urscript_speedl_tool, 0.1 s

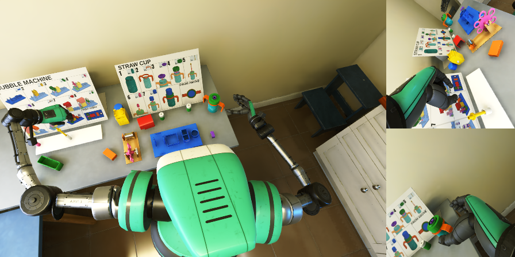R 206 925 596, -89 24 40, 41 1 91, 81, tips 15 -1 124, 21 95 125, 4 95 125, -13 95 122, -27 93 108. L -585 873 464, -15 95 28, -90 -1 -44, 9, tips 15 -30 125, 15 -64 125, 7 -44 75, -10 -41 66, -22 -39 60. Base. Camera 1849, 0 90 44, 100 0 0

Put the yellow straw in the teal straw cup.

speedl(in_tool([0.000, 0.000, 0.000, 0.00, 0.00, 0.00]), a=5) # right
rq_move(38) # right
set_thumb([0.000, 0.000, 0.000]) # right
set_index([0.000, 0.000, 0.000]) # right
set_middle([0.000, 0.000, 0.000]) # right
set_ring([0.000, 0.000, 0.000]) # right
set_little([0.000, 0.000, 0.000]) # right
speedl(in_tool([-0.011, 0.151, 0.050, 0.00, 0.00, 0.00]), a=5) # left
rq_move(231) # left
set_thumb([0.000, 0.000, 0.000]) # left
set_index([0.000, 0.000, 0.000]) # left
set_middle([0.000, 0.000, 0.000]) # left
set_ring([0.000, 0.000, 0.000]) # left
set_little([0.000, 0.000, 0.000]) # left
set_base([0.000, 0.000, 0.00])
